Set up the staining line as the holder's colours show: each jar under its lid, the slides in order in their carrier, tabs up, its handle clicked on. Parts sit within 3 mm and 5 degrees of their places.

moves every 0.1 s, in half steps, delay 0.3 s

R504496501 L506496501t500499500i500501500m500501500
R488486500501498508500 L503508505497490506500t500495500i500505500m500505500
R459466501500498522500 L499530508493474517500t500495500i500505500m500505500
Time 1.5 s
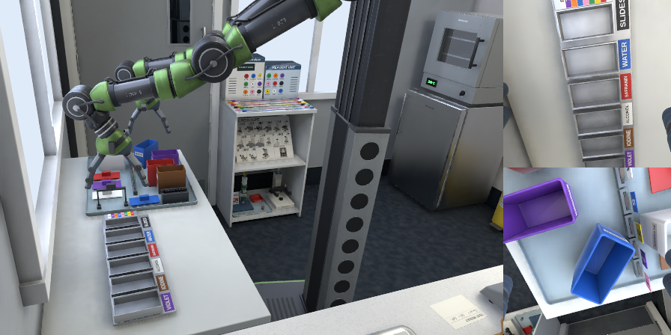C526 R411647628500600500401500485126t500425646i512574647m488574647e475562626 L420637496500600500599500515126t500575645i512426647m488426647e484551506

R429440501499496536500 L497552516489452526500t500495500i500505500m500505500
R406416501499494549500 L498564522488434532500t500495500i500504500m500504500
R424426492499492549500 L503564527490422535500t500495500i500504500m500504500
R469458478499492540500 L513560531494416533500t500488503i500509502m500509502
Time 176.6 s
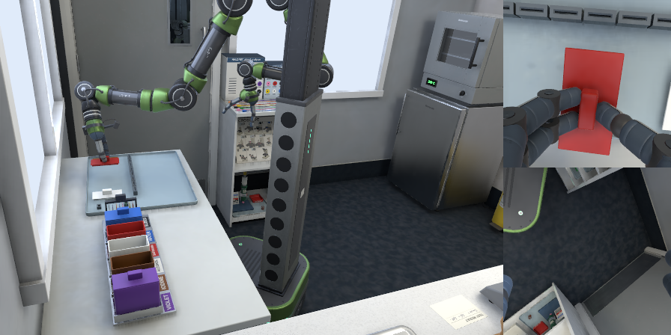C526 R496657716461592497408461507126t500425646i512574647m488574647e587596702 L377659592513599510532505405009t500514645i512488647m488488646e451605608

L569452359501494493500
L569470354503492490500
L570484352503492492500
L571492349
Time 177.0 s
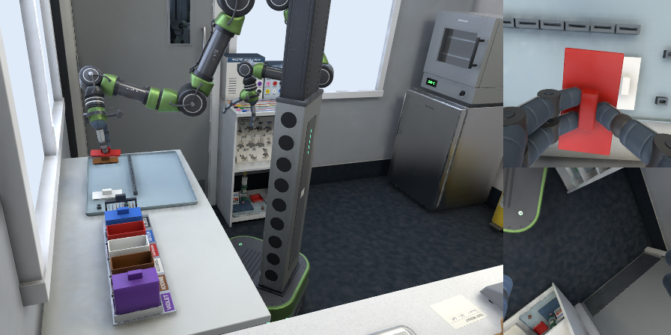C526 R497657716461592497408461507126t500425646i512574647m488574647e587597702 L385647575511599509530505405009t500514645i512488647m488488646e456607605

L574496350499496498500
L574496350
L572498351
L572498351
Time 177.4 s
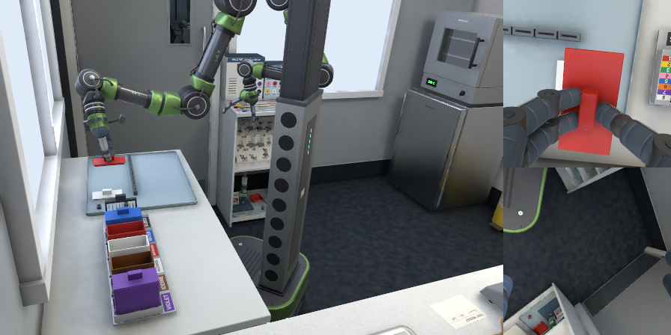C526 R496657716461592497408461507126t500425646i512574647m488574647e587597702 L396644551514598512534506406009t500514645i512488647m488488646e459607597

L572498351
L572498351498498501500
L572498351
L570500352
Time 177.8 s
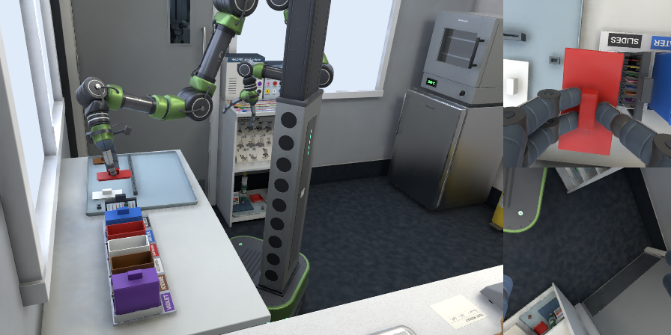C526 R497657716461592497408461507126t500425646i512574647m488574647e587597702 L408644527514598512535506407009t500514645i512488647m488488646e460606589

L571504353
L562522374497498499500
L545550413
L526560453
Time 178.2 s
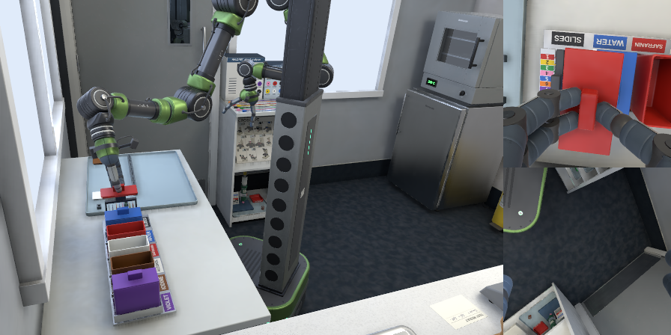C526 R497657716461592497408461507126t500425646i512574647m488574647e587597702 L420644499514598512536506407009t500514645i512488647m488488646e460601575

L512544480498500501500
hold
hold
hold
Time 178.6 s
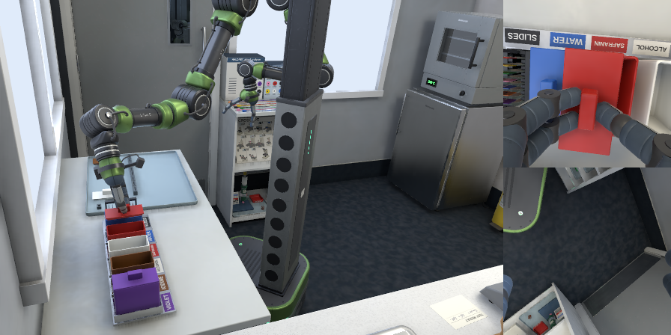C526 R497657716461592498408461506126t500425646i512574647m488574647e587597701 L426652488514598512537506407009t500514645i512488647m488488646e461598569

hold
L507508486501498502500
L515518473501498504500
L516520470502498506500
L513518478
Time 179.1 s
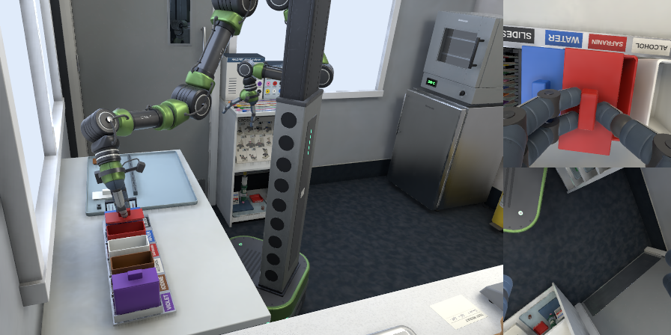C526 R497657716461592498408461507126t500425646i512574647m488574647e587597701 L426653487514598511537505407009t500514645i512488647m488488646e461598568

L506516489
L503514497
L500512500
L501512502
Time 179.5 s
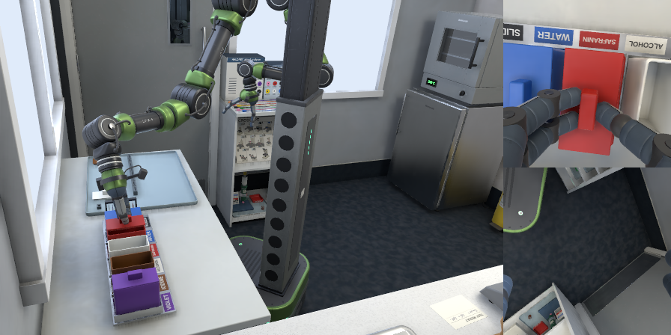C526 R497657716461592498408461506126t500425646i512574647m488574647e587597701 L428657483512599513538507408009t500514645i512488647m488488646e461596565

hold
hold
hold
Lt500494498i500507498m500506498
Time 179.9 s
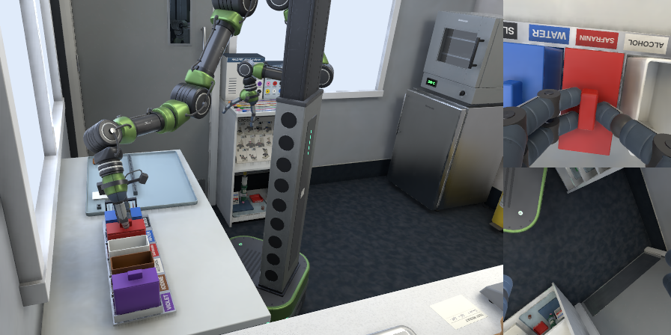C526 R497657716461592497408461507126t500425646i512574647m488574647e587597701 L428659482511599512538507408009t500514645i512488647m488488646e461596564

Lt500498499i500502499m500502499
L501498502t500501500i500499500m500499500
L501494502t500502500i500498500m500498500
L501472502t500503500i500497500m500497500
L497446510t500500499i500499500m500499500
L478442548t500504500i500494500m500494500
L456454591
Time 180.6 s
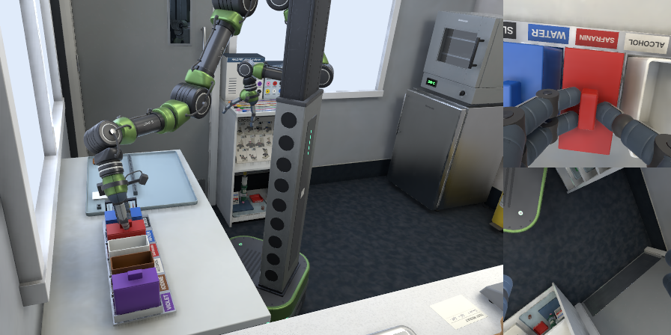C526 R497657716461592498408461507126t500425646i512574647m488574647e587597702 L428659482511599512538507408012t500516645i512486647m488486647e461596564

L439474628499502498500t500504501
L430486644
L426494650499502498500
L426498650501504497500
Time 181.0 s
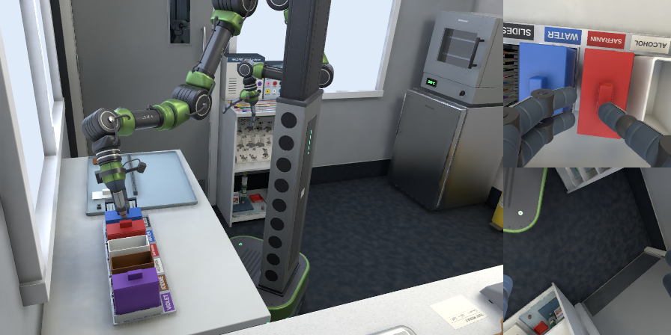C526 R497657716461592498408461506126t500425646i512574647m488574647e587597701 L425652488511599512538507408020t500519645i512482647m488482646e461598569

L426498650
L429498651
L429500651502502499500
L427504652500502500500
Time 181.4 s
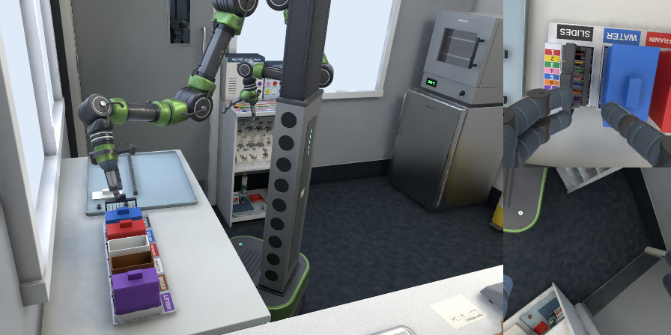C526 R497657716461592498408461507126t500425646i512574647m488574647e587597702 L411650514513599511536506407024t500521645i512480647m488480647e461605585

L428518649499504498500
L430536644
L439568628
L449594609502502499500
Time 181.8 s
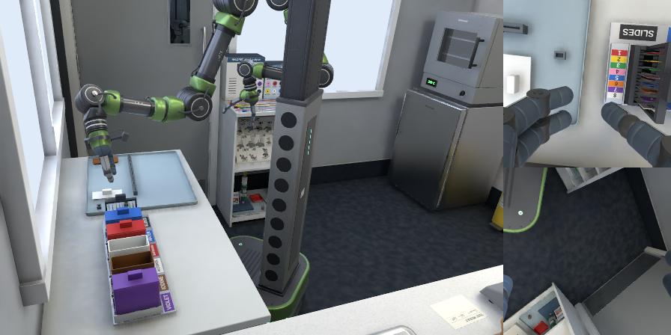C526 R497657716461592498408461506126t500425646i512574647m488574647e587597702 L401650536513599511535506406024t500521645i512480647m488480647e460606592

L464608577
L480606547
L492576523
hold
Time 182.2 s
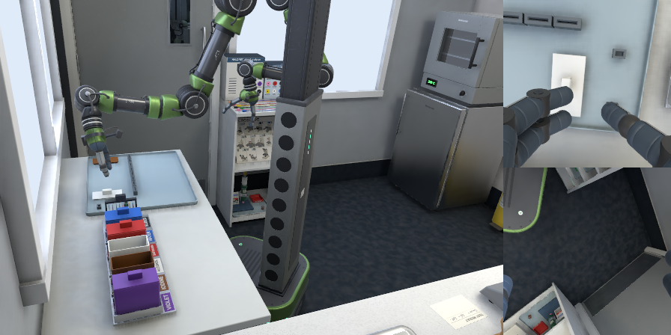C526 R496657716461592497408461507126t500425646i512574647m488574647e587597702 L390660557515598510533504406024t500521645i512480647m488480647e457606598

hold
hold
hold
hold
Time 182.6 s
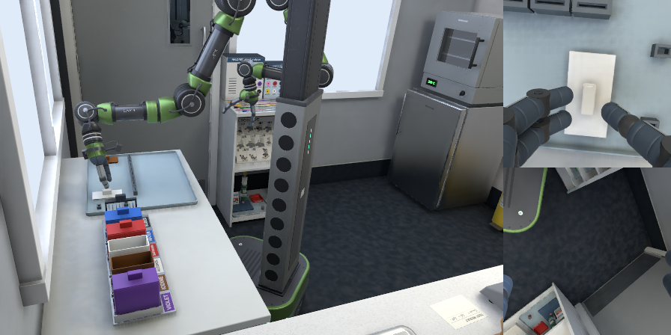C526 R496657716461592497408461507126t500425646i512574647m488574647e587597702 L387674563515598511533505406024t500521645i512480647m488480647e455606600

hold
hold
L502498499
hold
L502496499
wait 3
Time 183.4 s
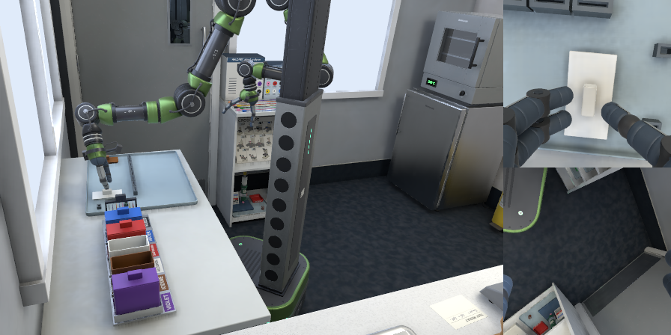C526 R496657716461592497408461507126t500425646i512574647m488574647e587597702 L387674563515598511533505406024t500521645i512480647m488480647e455606600

L502516499
L504532499
L504538499
L504534500t500496500i500504500m500504500
L503524501i500505500m500505500
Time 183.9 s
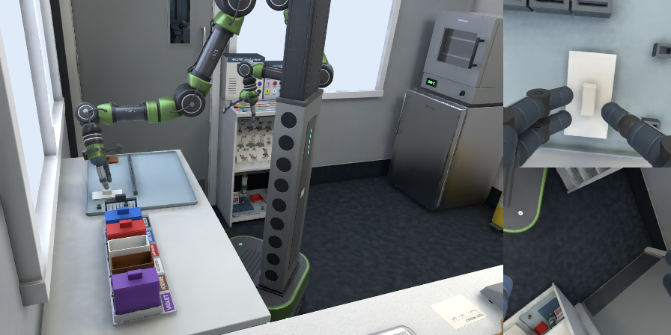C526 R496657716461592497408461507126t500425646i512574647m488574647e587597702 L387674563515598511533505406024t500521645i512480647m488480647e455606600

L503516501t500495500i500505500m500505500
Lt500495500i500505500m500505500
Lt500495500i500505500m500505500
Lt500495500i500505500m500505500
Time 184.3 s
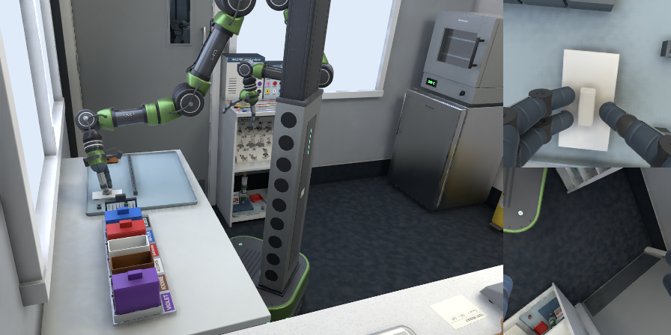C526 R496657716461592497408461507126t500425646i512574647m488574647e587597702 L387680563515598511533505406019t500518645i512482647m488482647e454605599

Lt500498499i500502499m500501499
Lt500495497i500505498m500504498
Lt500491496i500508497m500507497
Lt500490496i500508497m500508497
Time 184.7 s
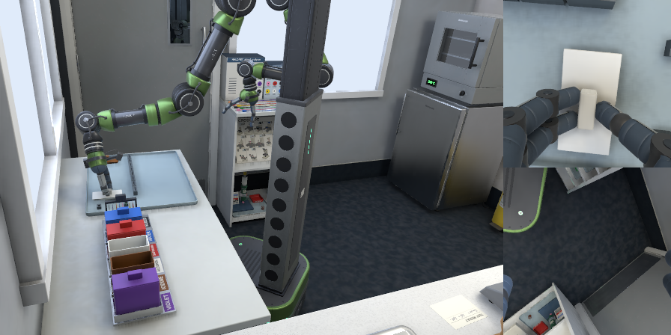C526 R496657716461592497408461507126t500425646i512574647m488574647e587597702 L387681563515598511533505406011t500514646i512486647m488486647e453605599

L503492501t500490496i500508497m500508497
L502464499
L503428497
L510386483
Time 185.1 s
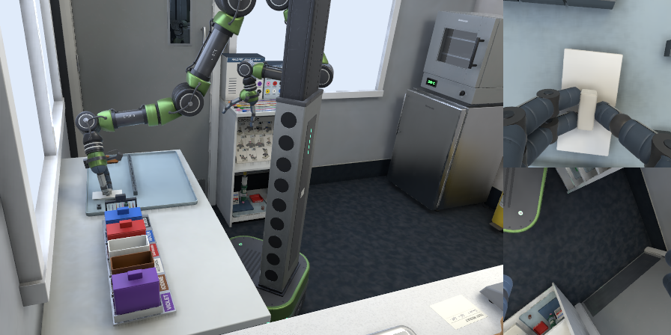C526 R496657716461592497408461507126t500425646i512574647m488574647e587597702 L387681563515598511533505406009t500513645i512487647m488487646e453605599

L521362466
L533358437500498500500
L546370411
L559396384
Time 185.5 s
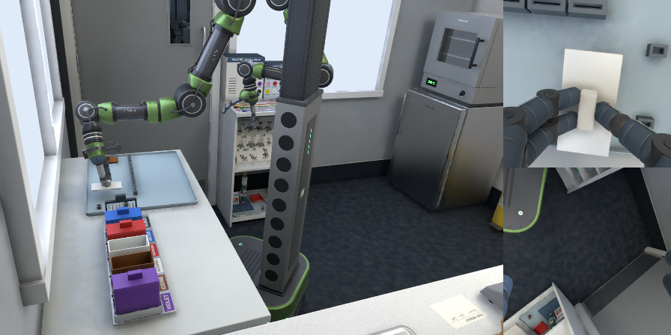C526 R496657716461592497408461507126t500425646i512574647m488574647e587597702 L388669561514598510533505406009t500513645i512487647m488487646e455606599

L569420365
L575448354499498498500
L577466349
L579482346
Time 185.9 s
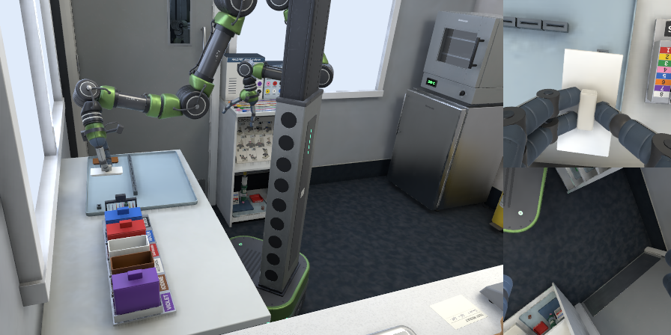C526 R496657716461592497408461507126t500425646i512574647m488574647e587597702 L395649547514598511534505406009t500513645i512487647m488487646e458606596

L580492345498498501500
L580496343498498501500
L582498343
L580498343498498501500
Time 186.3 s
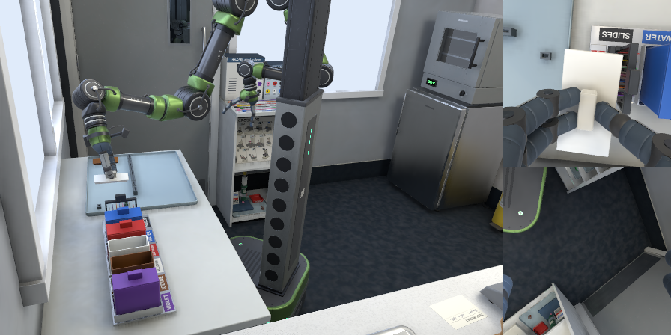C526 R496657716461592497408461507126t500425646i512574647m488574647e587597702 L407644522515598511535506406009t500513645i512487647m488487646e459605587

L580498343
L580500345498498501500
L576506351
L560534386497498499500
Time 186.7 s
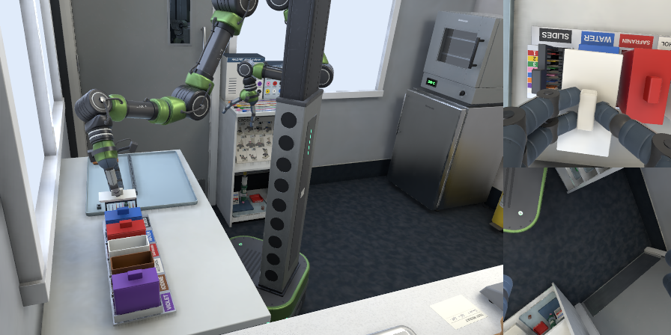C526 R497657716461592497408461507126t500425646i512574647m488574647e587597702 L420644496514598512536506407009t500513645i512487647m488487646e459600574

L539560424
L520556464
L508534488498500501500
hold
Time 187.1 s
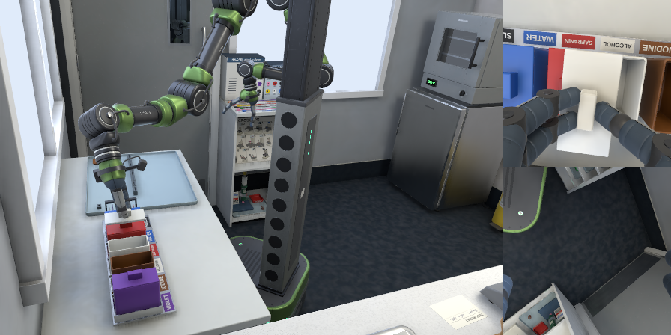C526 R497657716461592497408461506126t500425646i512574647m488574647e587597701 L431647473514598512537506407009t500513645i512487647m488487646e460592559

L501504502
hold
hold
hold
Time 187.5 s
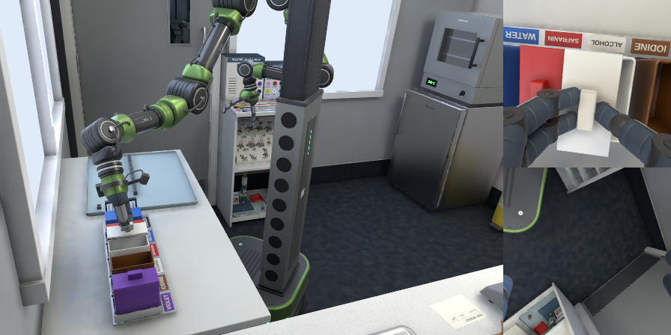C526 R497657716461592497408461506126t500425646i512574647m488574647e587597701 L433653470514598511537505407009t500513645i512487647m488487646e460589556

L507506484503498501500i500509496m500508497
L512514471
L513516469503496501500
L508516477503498501500
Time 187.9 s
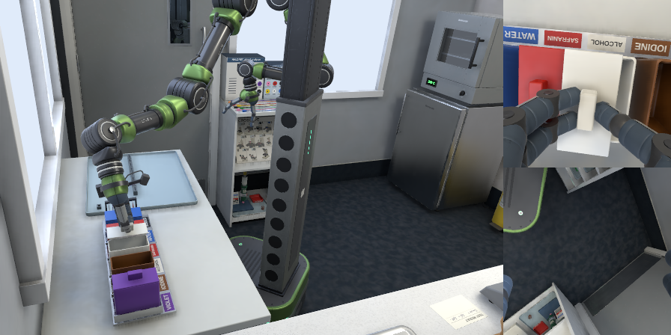C526 R497657716461592498408461507126t500425646i512574647m488574647e587597701 L433653470514598511537505407009t500513645i512487647m488487646e460589556

L506514489
L503514497
L503512501
L501512502
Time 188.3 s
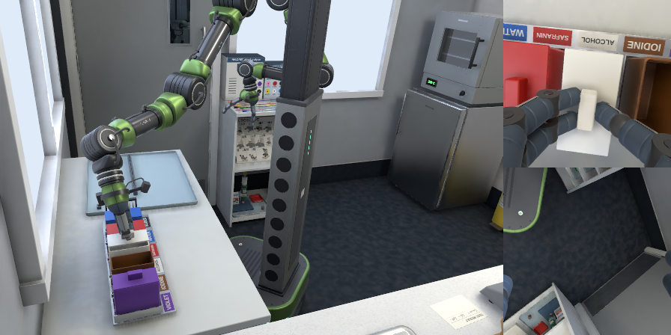C526 R497657716461592498408461506126t500425646i512574647m488574647e587597701 L434656466514598513539507408009t500513645i512487646m488487646e459584550

hold
hold
hold
hold
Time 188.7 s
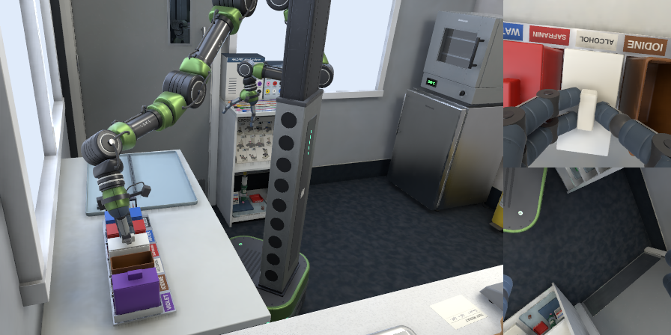C526 R497657716461592497408461507126t500425646i512574647m488574647e587597701 L435659465513598514539507408009t500513645i512487646m488487646e459583549

hold
hold
L502500506
hold
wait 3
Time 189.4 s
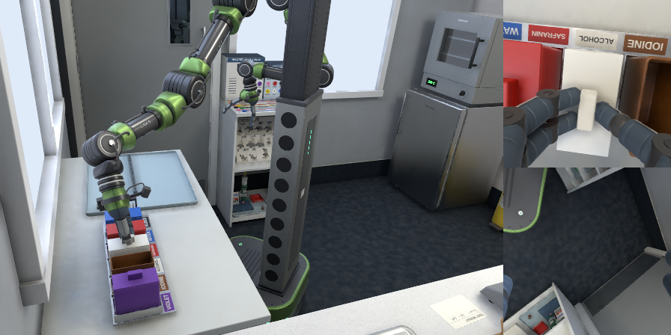C526 R497657716461592498408461506126t500425646i512574647m488574647e587597701 L435659465513598513539507408009t500513645i512487646m488487646e459583549

L501498502t500496499i500504499m500504499
Lt500500501i500501500m500500501
Lt500501500i500499500m500498500
L501494502t500503500i500497500m500497500
L500472504t500504499i500496499m500496499
L497446514t500499500i500501500m500501500
L480440551499500503500t500504500i500496500m500496500
L462452595498500505500i500496500
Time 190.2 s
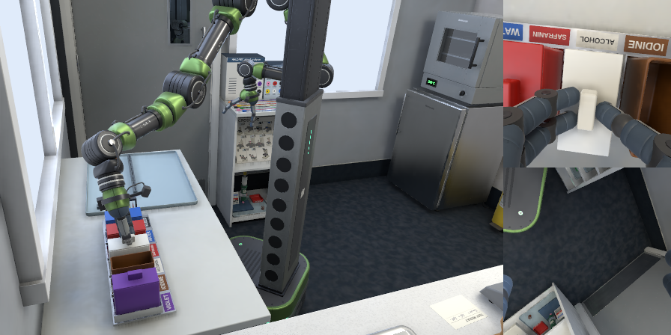C526 R497657716461592498408461507126t500425646i512574647m488574647e587597701 L435659466513598514539507408014t500516645i512485647m488485647e459583549

L449472630498500505500
L441486648496502506500t500502500m500498500
L439494654497502508500
L437498656t500501500
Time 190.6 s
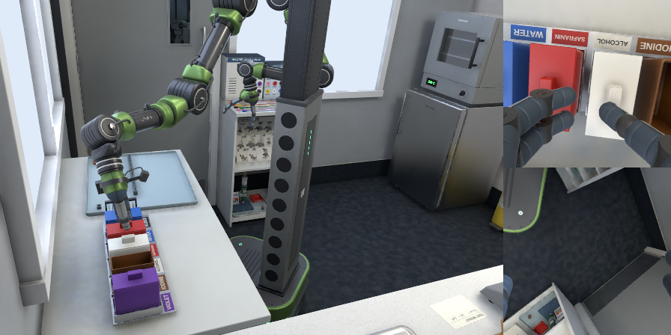C526 R497657716461592498408461506126t500425646i512574647m488574647e587597701 L430650477511599512538507408022t500520645i512481646m488481647e461593561

L439498656499500507500
L439498654499500507500
L439500654499500509500
L438498654499500507500
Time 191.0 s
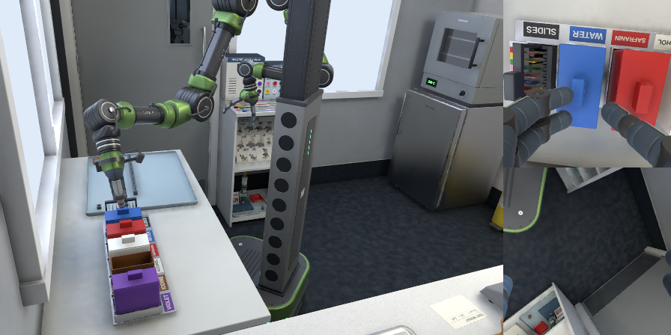C526 R497657716461592498408461507126t500425646i512574647m488574647e587597702 L420650498508599510537506407024t500521645i512480646m488480647e463601574

L438498654497502508500
L438498654497502508500
L438500654499502509500
L439500654499500509500
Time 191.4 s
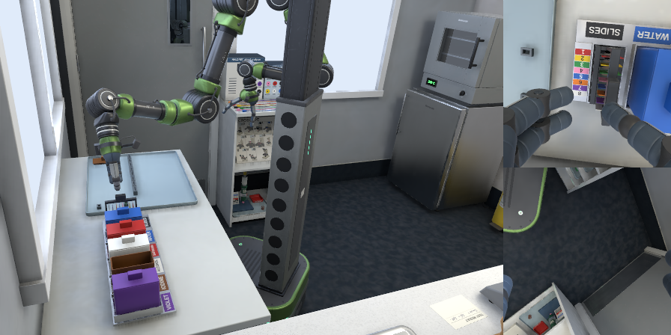C526 R497657716461592498408461507126t500425646i512574647m488574647e587597702 L410650523504600508537506407024t500521645i512480646m488480647e466607589

L438500654499500507500
L438498654499500507500
L438498654499502507500
L438498654499502507500
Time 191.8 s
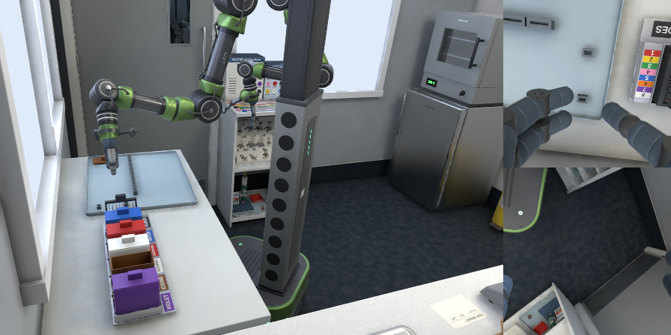C526 R497657716461592498408461507126t500425646i512574647m488574647e587597702 L400650548500600506536506407024t500521645i512480646m488480647e468610599

L438498652497502508500
L438498652497502510500
L438498652499502509500
L440500653499502509500
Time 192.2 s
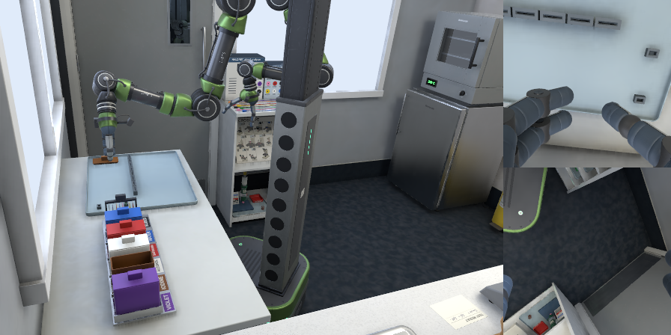C526 R497657716461592498408461507126t500425646i512574647m488574647e587597702 L389650573496600504535505407024t500521645i512480646m488480647e468610605

L440502653498502512500
L440508651498504512500
L439520649499502509500
L441538644500500504500
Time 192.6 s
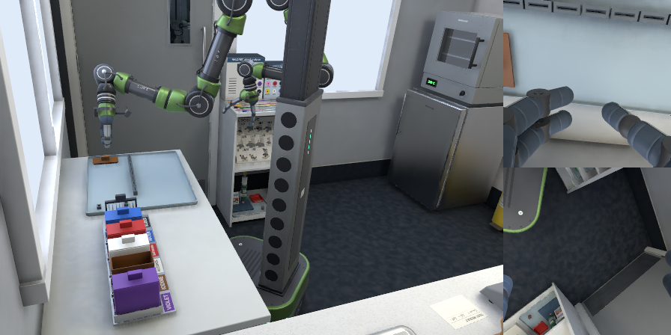C526 R497657716461592497408461507126t500425646i512574647m488574647e587597702 L379650597491600502534505406024t500521645i512480646m488480647e463609611

L450568628500498504500
L459594607
L473608573500500504500
L485604543
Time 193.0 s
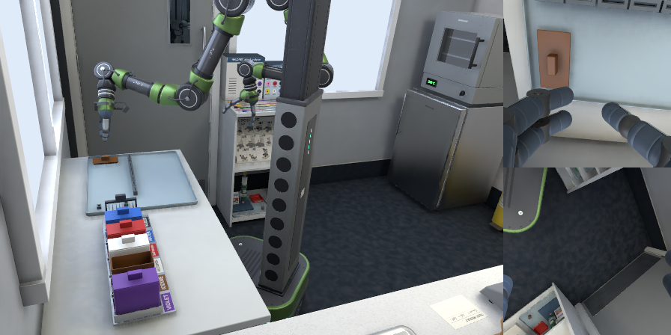C526 R497657716461592497408461507126t500425646i512574647m488574647e587597702 L368654621487599501533505406024t500521645i512480646m488480647e455606618

L495574519
hold
hold
hold
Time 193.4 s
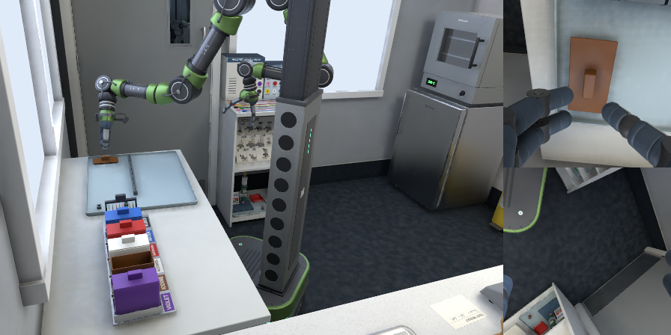C526 R496657716461592497408461507126t500425646i512574647m488574647e587596702 L364671633486599500533504406024t500521645i512480646m488480647e448602624

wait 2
L502500499
L502502499
L500512496
L501522491
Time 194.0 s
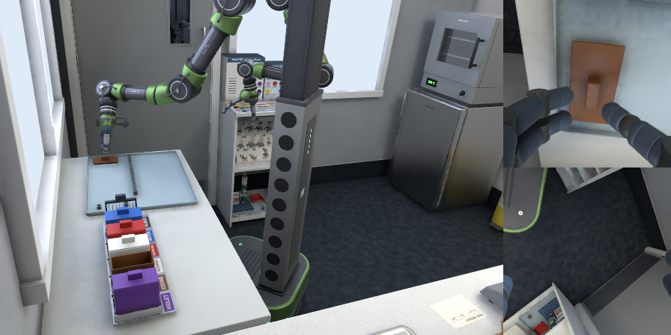C526 R497657716461592497408461507126t500425646i512574647m488574647e587596702 L363674634485599500533505406024t500521645i512480646m488480647e447601625

L501528491
L501528493
L501524497
L502518499t500497500i500504500m500504500
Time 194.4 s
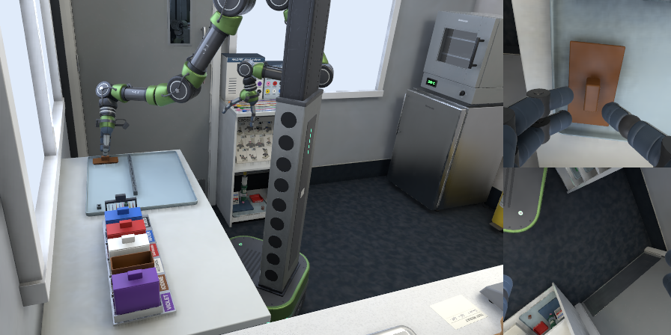C526 R497657716461592497408461507126t500425646i512574647m488574647e587596702 L363676634485599500533505406024t500521645i512480646m488480647e446601625

L500514500t500496500m500505500
L502510499t500496500i500504500m500505500
Lt500496500i500505500m500505500
Lt500496500m500505500
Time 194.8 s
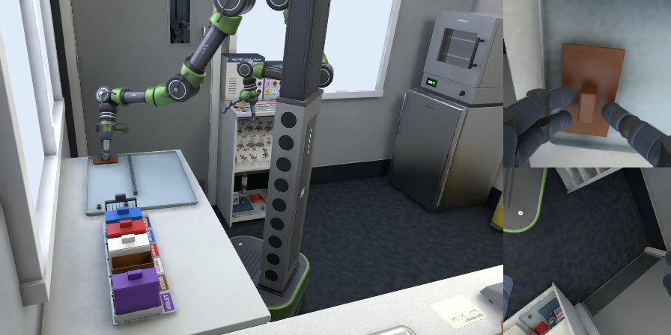C526 R496657716461592497408461507126t500425646i512574647m488574647e587596702 L363680633485599500533505406023t500521645i512481646m488481647e445601625

Lt500496500i500505500m500505500
Lt500496500i500505500m500499500
Lt500498499i500502499m500503499
Lt500494497i500504498m500506497
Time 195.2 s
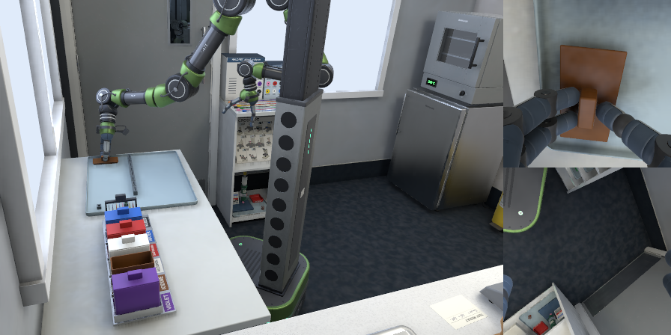C526 R497657716461592497408461507126t500425646i512574647m488574647e587596702 L363681633485599500533505406012t500515645i512486647m488487647e445600625

L502482499t500490495i500507496m500510496
L501450497i500508497
L504410490
L511376478
L523362454
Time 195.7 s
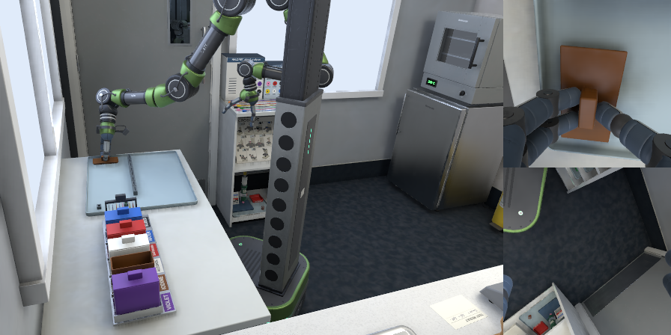C526 R496657716461592497408461507126t500425646i512574647m488574647e587597702 L363681633485599500533505406010t500514645i512487646m488487646e445600625

L533364427501502502500
L546382400500502504500
L556406376
L563432361
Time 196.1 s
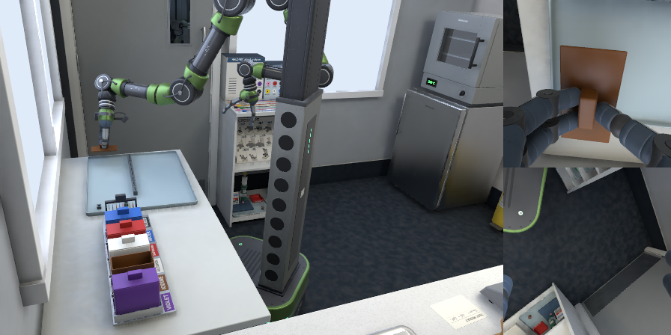C526 R496657716461592497408461507126t500425646i512574647m488574647e587596702 L364664630485599500533505406009t500514644i512487646m488487646e450603622

L567454350499496496500
L568472346
L570486345500496494500
L570494345499496496500
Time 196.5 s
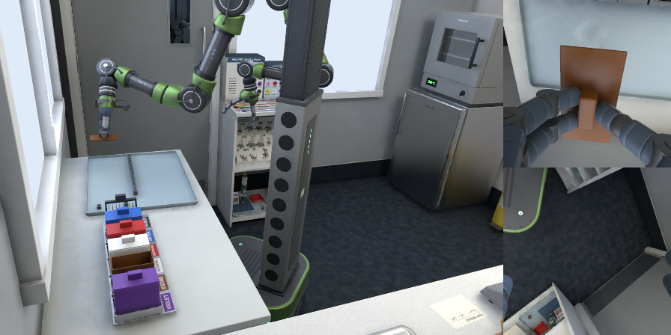C526 R497657716461592497408461507126t500425646i512574647m488574647e587597702 L372647612483598501532506405009t500514644i512487646m488487646e460608615

L570496345
L570498345
L572498344
L569498343
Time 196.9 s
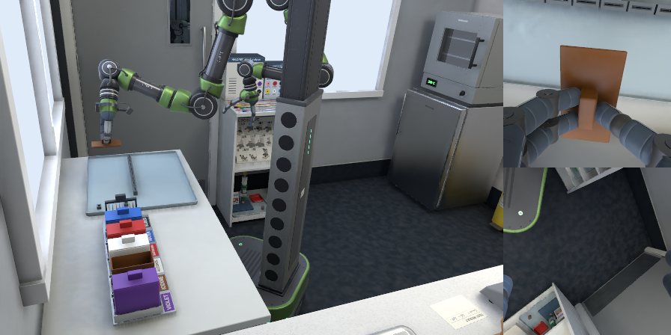C526 R496657716461592497408461507126t500425646i512574647m488574647e587597702 L384644584485599501534506406009t500514644i512487646m488487646e470611608

L569500343498498501500
L569500343
L570500345
L570498345
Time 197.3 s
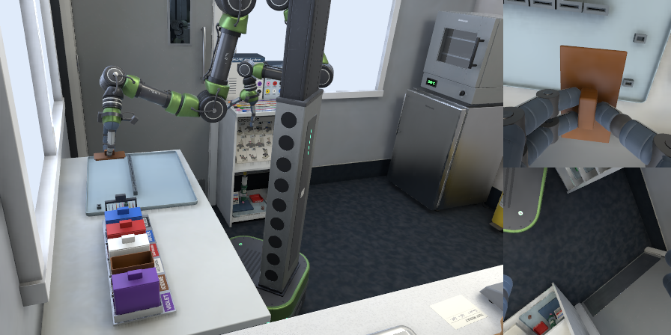C526 R497657716461592497408461507126t500425646i512574647m488574647e587597702 L394644562485599501535506406009t500514644i512487646m488487646e474612605

L570498345
L567498344
L567498344498498501500
L569498343
